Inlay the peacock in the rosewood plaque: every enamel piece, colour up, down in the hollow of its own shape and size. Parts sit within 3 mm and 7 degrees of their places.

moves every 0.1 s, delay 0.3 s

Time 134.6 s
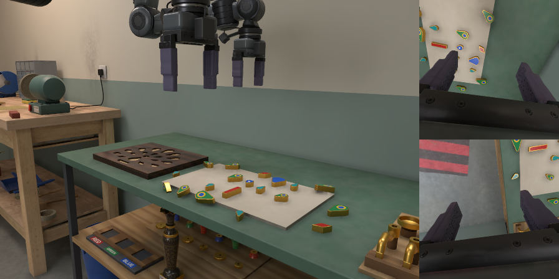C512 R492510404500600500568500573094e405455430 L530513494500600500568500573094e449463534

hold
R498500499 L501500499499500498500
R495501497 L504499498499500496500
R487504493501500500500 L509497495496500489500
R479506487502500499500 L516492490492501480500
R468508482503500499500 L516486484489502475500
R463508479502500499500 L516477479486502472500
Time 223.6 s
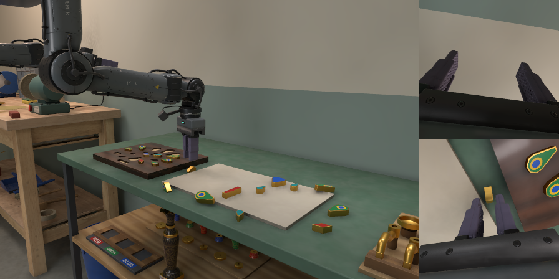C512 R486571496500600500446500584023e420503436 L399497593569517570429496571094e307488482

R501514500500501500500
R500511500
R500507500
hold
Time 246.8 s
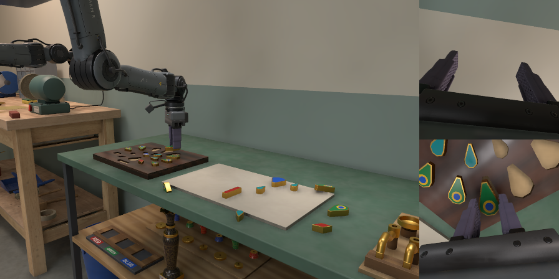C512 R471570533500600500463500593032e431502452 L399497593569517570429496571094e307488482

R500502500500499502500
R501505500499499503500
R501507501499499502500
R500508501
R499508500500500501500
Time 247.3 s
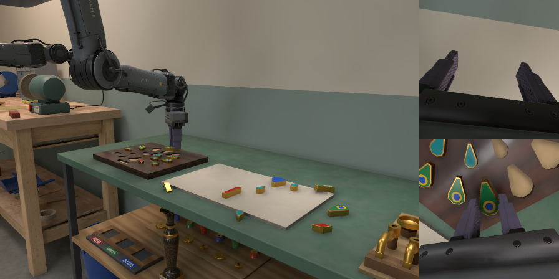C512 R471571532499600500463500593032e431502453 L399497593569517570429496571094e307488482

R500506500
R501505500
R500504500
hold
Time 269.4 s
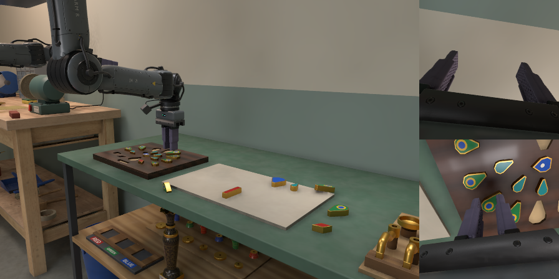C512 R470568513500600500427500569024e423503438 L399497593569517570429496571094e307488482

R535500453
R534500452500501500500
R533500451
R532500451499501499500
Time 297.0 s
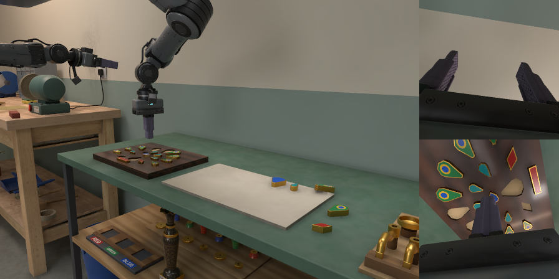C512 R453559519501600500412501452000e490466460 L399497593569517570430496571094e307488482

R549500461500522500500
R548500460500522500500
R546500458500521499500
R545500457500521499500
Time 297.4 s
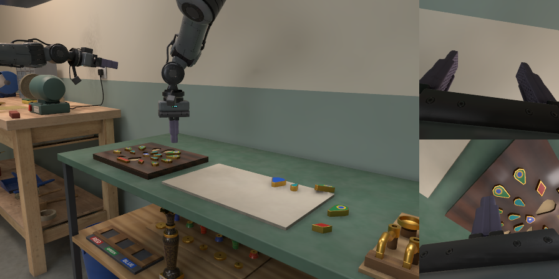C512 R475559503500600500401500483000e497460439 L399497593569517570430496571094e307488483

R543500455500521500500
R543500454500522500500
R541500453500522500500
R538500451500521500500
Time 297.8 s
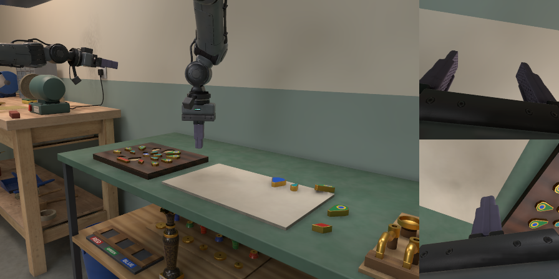C512 R496559484500600500401500517000e498453419 L399497593569517570430496571094e307488482

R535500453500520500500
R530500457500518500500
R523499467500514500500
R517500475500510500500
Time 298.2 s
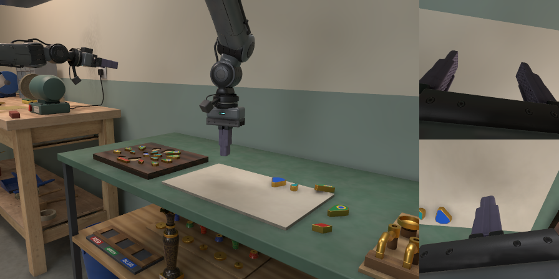C512 R514559462500600500412500548000e497445405 L399497593569517570429496571094e307488482

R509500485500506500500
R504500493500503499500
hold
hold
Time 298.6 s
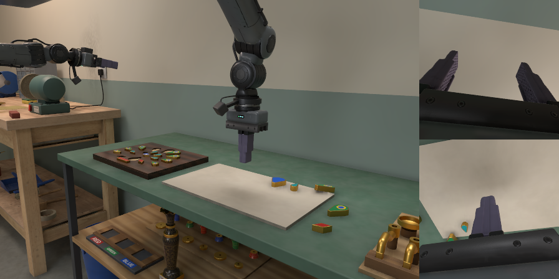C512 R525559446500600500426500567000e495441399 L399497593569517570429496571094e307488482

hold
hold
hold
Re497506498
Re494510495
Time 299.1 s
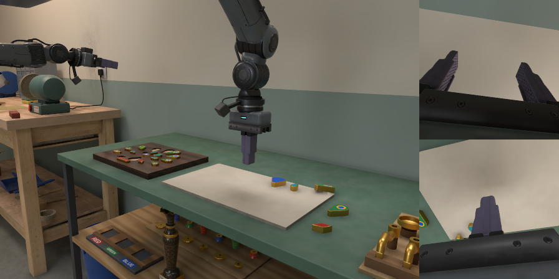C512 R526559444500600500427500569000e495440398 L399497593569517570429496571094e307488482

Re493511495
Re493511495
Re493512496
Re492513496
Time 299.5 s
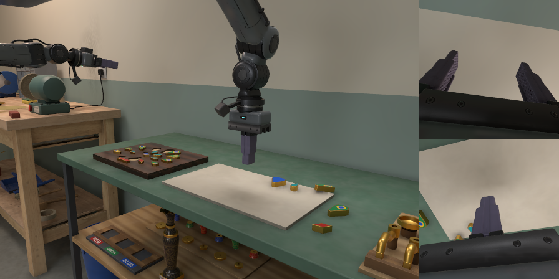C512 R525559444500600500427500569000e493442397 L399497593569517570429496571094e307488482

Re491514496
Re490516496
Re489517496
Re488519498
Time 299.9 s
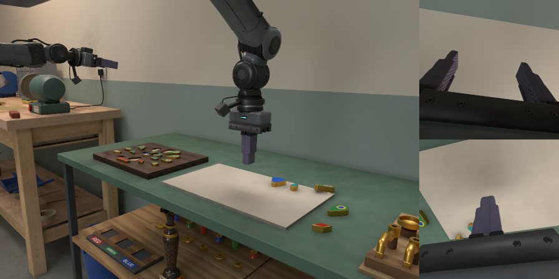C512 R526559444500600500427500569000e490447395 L399497593569517570429496571094e307488482

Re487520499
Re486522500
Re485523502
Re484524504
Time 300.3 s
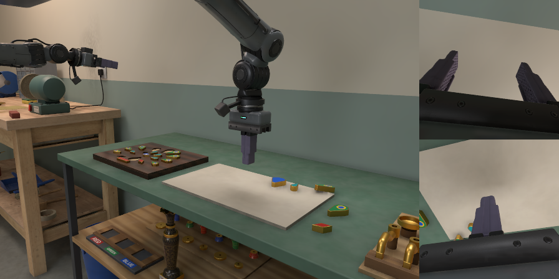C512 R526559444500600500427500569000e485455393 L399497593569517570429496571094e307488482

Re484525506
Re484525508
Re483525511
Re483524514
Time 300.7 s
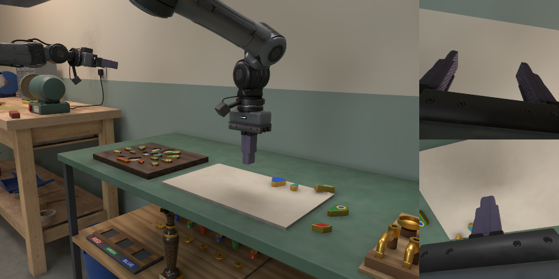C512 R526559444500600500427500569000e478465394 L399497593569517570429496571094e307488482

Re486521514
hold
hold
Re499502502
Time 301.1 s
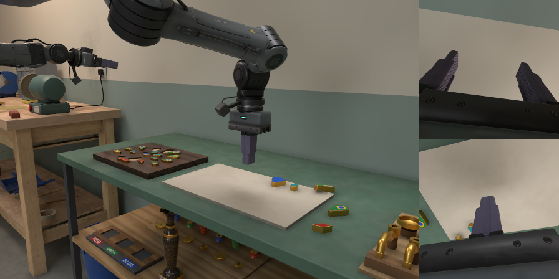C512 R525559444500600500427500569000e470476399 L399497593569517570429496571094e307488482

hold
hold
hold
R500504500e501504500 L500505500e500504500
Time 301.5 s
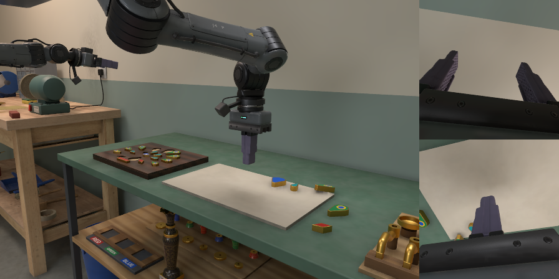C512 R526559444500600500427500569000e468479401 L399497593569517570429496571094e307488482

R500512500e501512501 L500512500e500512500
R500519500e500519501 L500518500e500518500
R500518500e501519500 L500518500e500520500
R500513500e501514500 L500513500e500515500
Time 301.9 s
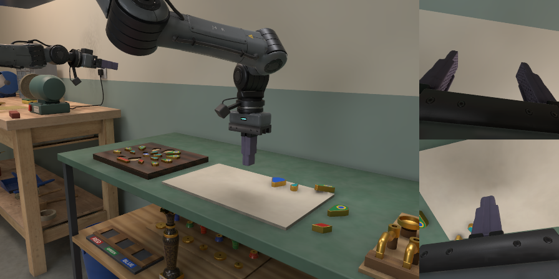C512 R526560444500600500427500569000e468480401 L399499593569517570429496571094e307489482

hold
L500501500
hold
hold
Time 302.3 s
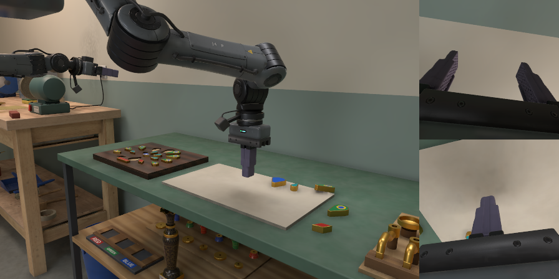C512 R526567444500600500427500569000e468488401 L399506593569517570429496571094e307496482

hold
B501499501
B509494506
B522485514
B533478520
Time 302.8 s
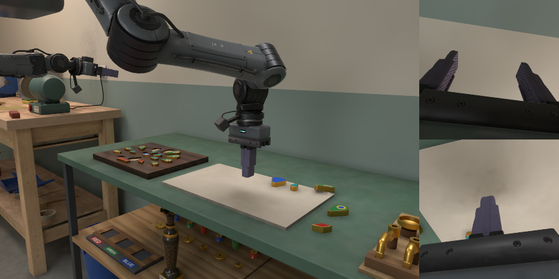C512 R526567444500600500427500569000e468488401 L399506593569517570429496571094e307496482

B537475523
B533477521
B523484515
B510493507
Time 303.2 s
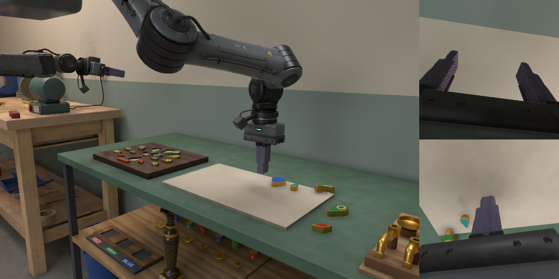C512 R540567455501600500424501565000e481488407 L406506597566517573426496567094e316496482

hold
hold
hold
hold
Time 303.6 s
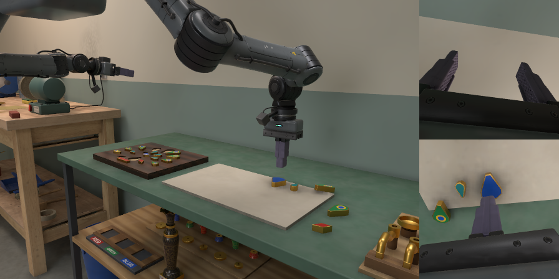C512 R551567464500600500422500562000e497488415 L412506601563517576424496564094e329496483

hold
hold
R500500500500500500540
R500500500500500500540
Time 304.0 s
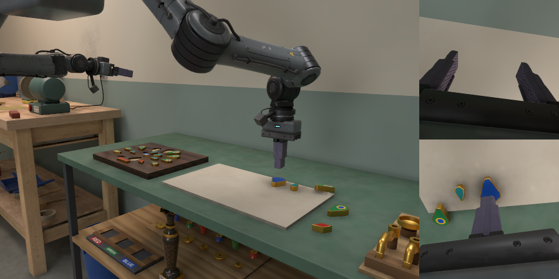C512 R550567463500600500422500562000e496488415 L411506601563517576424496565094e328496482

R500500500500500500540
R500500500500500500540
R500500500500500500540
R500500500500500500533
hold
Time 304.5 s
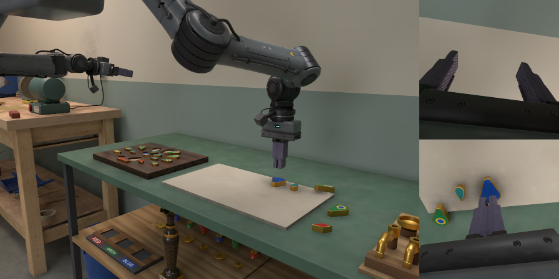C512 R550567463500600500422500562010e496488415 L411506601563517576424496565094e328496482

hold
R500501500
R500504501
R500508501e503497499
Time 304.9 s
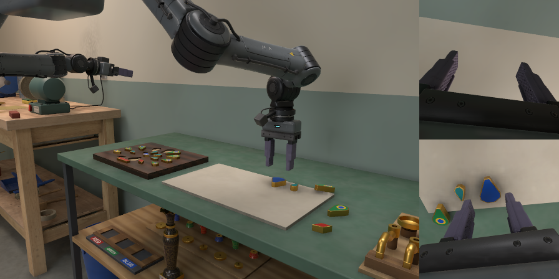C512 R550567463500600500422500562050e496488415 L411506601563517576424496565094e328496482

R500512501e506494498
R501514501500499500500e506494498
R500515501e506495499
R500514500e503498500
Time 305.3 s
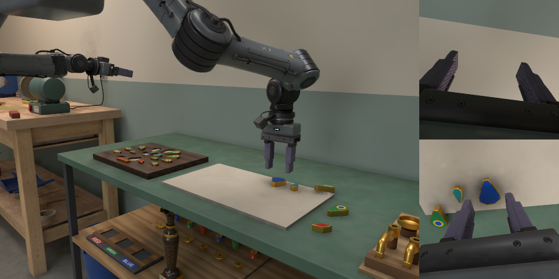C512 R550570463500600500422500562050e497487415 L411506601563517576424496564094e328496482

R500511499
R500507500
hold
R500501500
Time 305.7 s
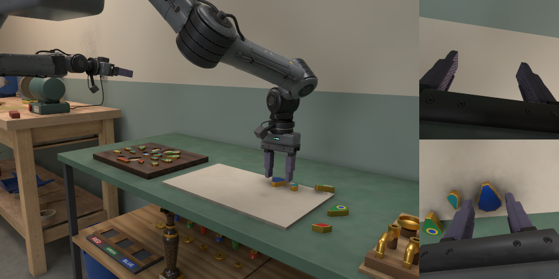C512 R550576463500600500421500562050e499486415 L411506601563517576424496564094e328496482

hold
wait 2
Re490511506
R500499501e480522513
Re477524517
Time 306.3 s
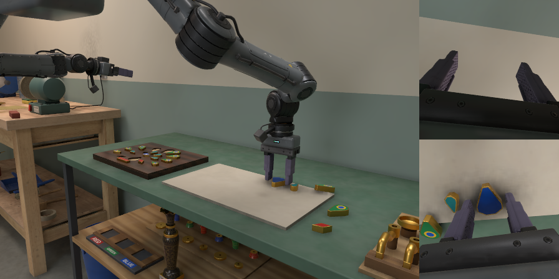C512 R550578464500600500421500562050e499486415 L411506601563517576424496565094e328496482

Re477523519
Re477521522
Re478520524
R500501500e479517524
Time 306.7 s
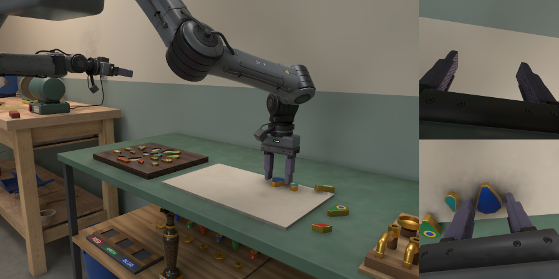C512 R550577464500600500421500562050e492493420 L411506601563517576424496564094e328496482

Re479515524
Re479513524
Re480511522
Re481509519
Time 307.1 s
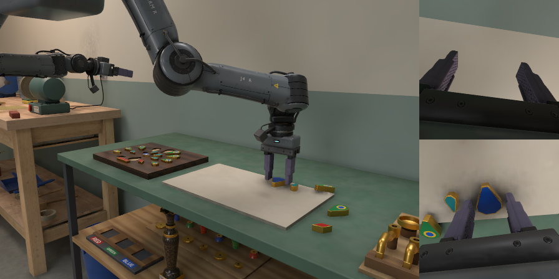C512 R550578464500600500421500562050e482502430 L411506601563517576424496564094e328496482

Re482507515
Re483506513
Re484505511
R500500500e486504509
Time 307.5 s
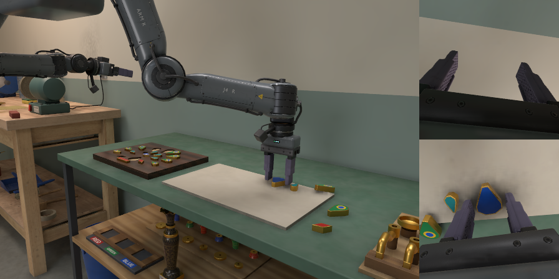C512 R550578464500600500421500562050e473507440 L411506601563517576424496564094e328496482

Re488503507
hold
hold
hold
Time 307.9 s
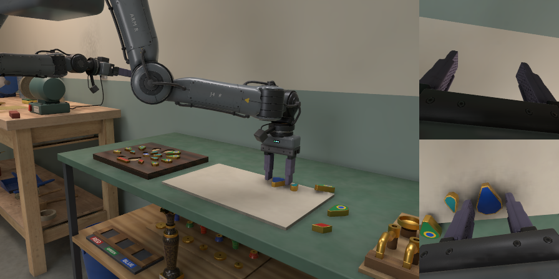C512 R550578464500600500421500562050e467509446 L411506601563517576424496564094e328496482

R500500499500500500460
R500500500500500500460
R500500500500500500460
hold
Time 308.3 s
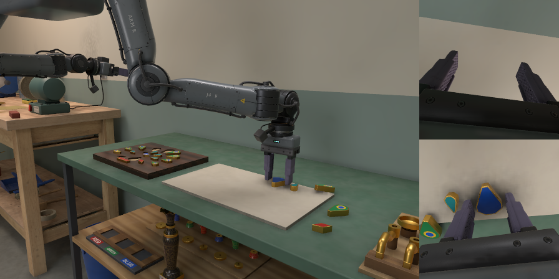C512 R550578464500600500421500562050e465510447 L411506601563517576424496565094e328496482

R500500500500500500460
R500500500500500500490
R500498500500500500490
R500492500500500500490
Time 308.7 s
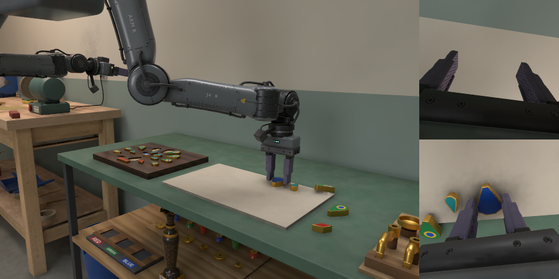C512 R550578464500600500421500562040e465510447 L411506601563517576424496565094e328496482

R499486501500499500500
R496482505500496500500
R489481511500490500500
R477485522500478500500
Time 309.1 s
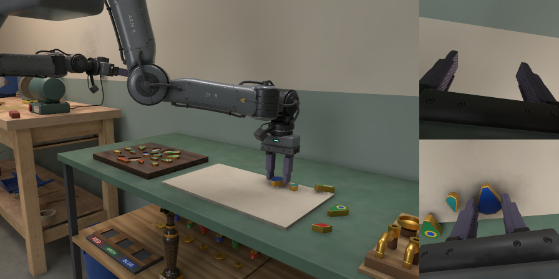C512 R550576463500600500421500562039e465510447 L411506601563517576424496565094e328496482

R466490531500468500500
R457496536500463501500
R453499538500460501500
R452500537500458500500
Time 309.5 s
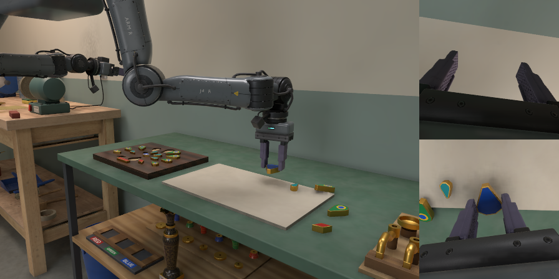C512 R544568469500600500411500546039e459511453 L411506601563517576424496564094e328496482

R450501534500458500500
R448501532500458501500
R447500530500458501500e474498492
R447500528500458501500e477497482
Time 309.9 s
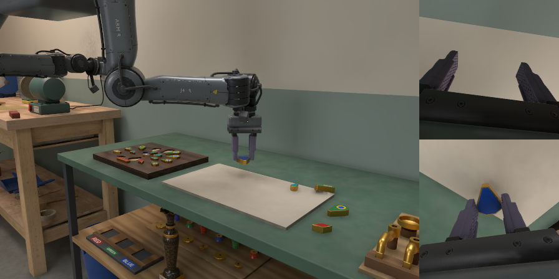C512 R524567486501600500401501487039e446511457 L411506601563517576424496564094e328496482

R445501525500458501500e481498480
R443501523500458500500e486498479
R443501521500459500500e491498478
R442501518500459501500e496498479
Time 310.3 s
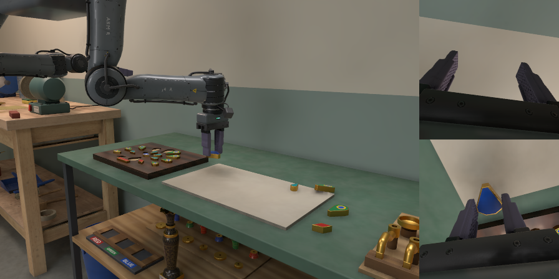C512 R501567500500600500429500429039e435510452 L411506601563517576424496564094e328496482

R441501516500458501500e501498479
R440502514500458501500e507499481
R441503511500459501500e511500485
R444504507500461501500
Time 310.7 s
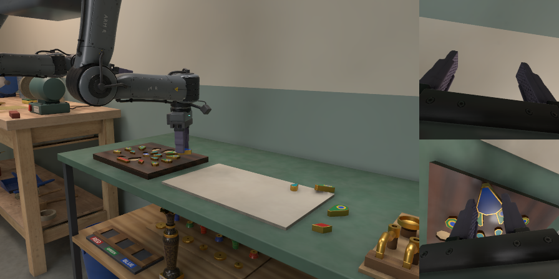C512 R476567509501600500486500401039e431509442 L411506601563517576424496564094e328496482

R450504505500466501500e515501496
R461505503500474501500e514501499
R474505501500482501500e511502502
R486504500500489500500e506501502
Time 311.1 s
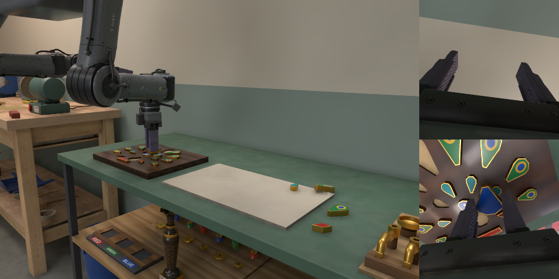C512 R450568515501600500548500412039e436510436 L411506601563517576424496564094e328496482

R493502500500495500500e503501502
Re501500501
hold
hold
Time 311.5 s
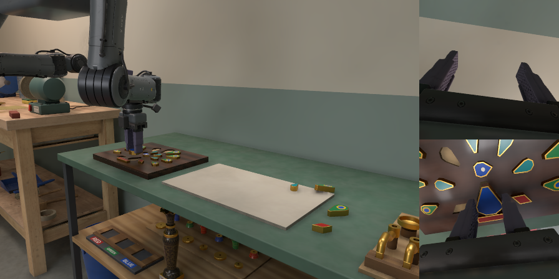C512 R437570516500600500572500431039e441510436 L411506601563517576424496564094e328496482

R501503500499500500500
R501506500
R500507500
R500508500
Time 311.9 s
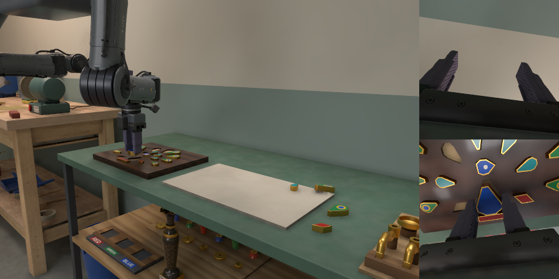C512 R436570516500600500573500431039e442510436 L411506601563517576424496565094e328496482

R500508500
R500506500
R500505500500499500500
R500505500
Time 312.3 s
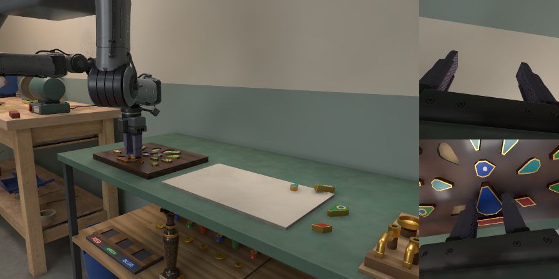C512 R436574516500600499573499432039e447510437 L411506601563517576424496565094e328496482

hold
hold
R500500500
hold
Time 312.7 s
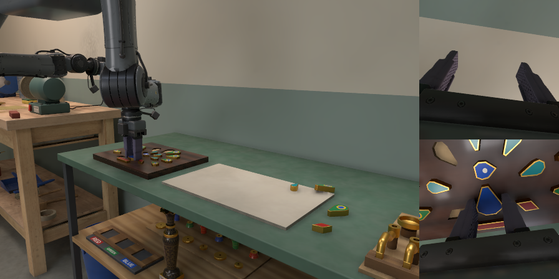C512 R436576516500600499574500432039e452510438 L411506601563517576424496565094e328496482

hold
hold
R500500500500500500510
R500500500500500500507
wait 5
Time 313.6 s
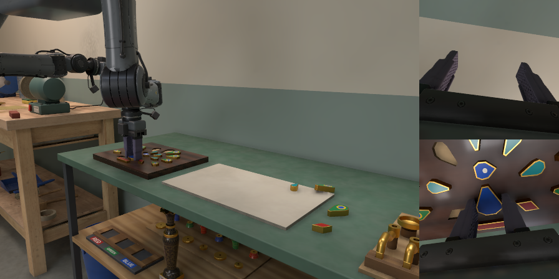C512 R436576516500600500573500432045e452511437 L411506601563517576424496565094e328496482

R499496501
R500491501
R504487500500503500500
R510484498500507500500
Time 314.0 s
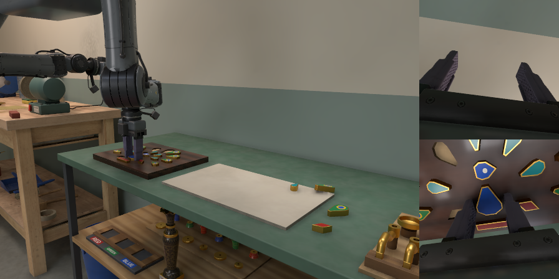C512 R436576516500600499573500432046e452511438 L411506601563517576424496565094e328496482

R526486496500516500500e476496489
R543490494500527500500e482496489
R555494491500534499500e485497495
R559498490500537499500
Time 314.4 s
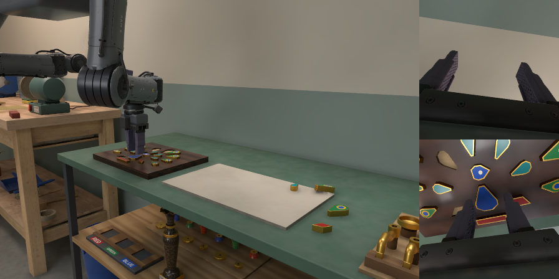C512 R440570516499600500567500426046e441510436 L411506601563517576424496565094e328496482

R561499489500539499500
R562500487500540499500
R562500486500540499500
R561499485500540499500
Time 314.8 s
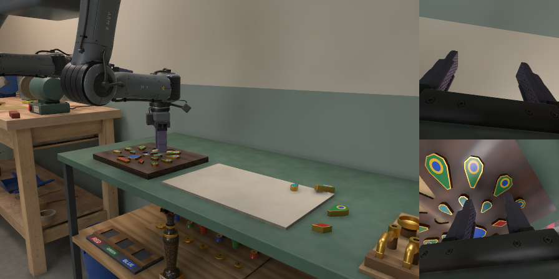C512 R464568511500600500521500402046e433509434 L411506601563517576424496565094e328496482

R561499483500540499500
R561499482500540499500
R561499481500540499500
R561499479500540499500
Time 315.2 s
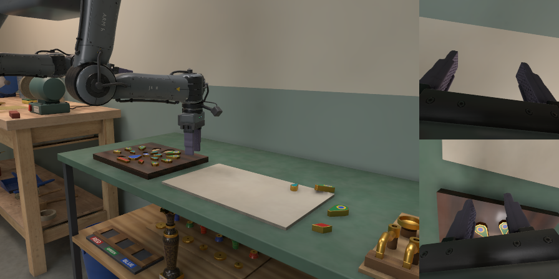C512 R494568502499600499453499412046e432510444 L411506601563517576424496565094e328496482

R560499477500540499500
R560499476500539499500
R559499475499539499500
R558499474499540499500
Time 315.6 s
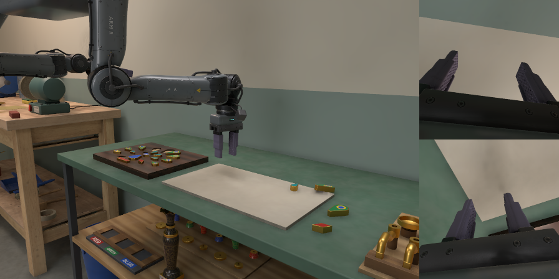C512 R517568493499600500414499448046e439511450 L411506601563517576424496565094e328496482

R557499472498540500500
R556499469496540501500
R555499468494539502500
R553501467492539502500
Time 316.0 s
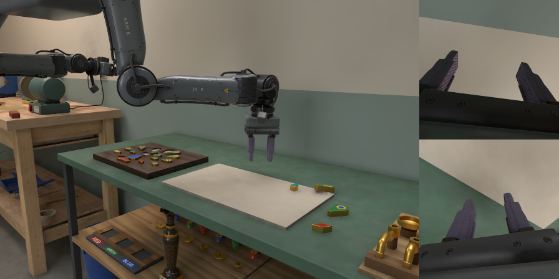C512 R542568481499600499400499507046e456511453 L411506601563517576424496565094e328496482

R549503467491537502500
R545505468491534502500
R536506473491527501500
R526505480492520501500
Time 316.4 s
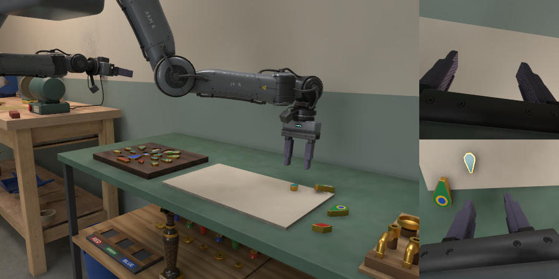C512 R566569466492599492422499563046e479505452 L411506601563517576424496565094e328496482

R514505488494512501500
R507504494496505501500
R502503498498502501500
hold
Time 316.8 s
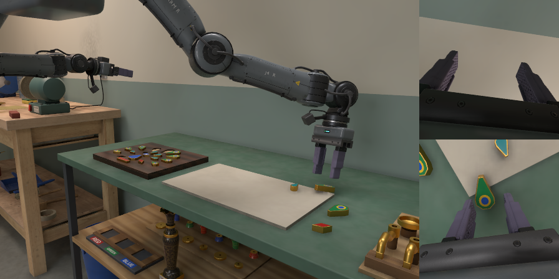C512 R580571455484597484452506587046e501493451 L411506601563517576424496565094e328496482

hold
R499504500501499499500
R498509499
R497512498
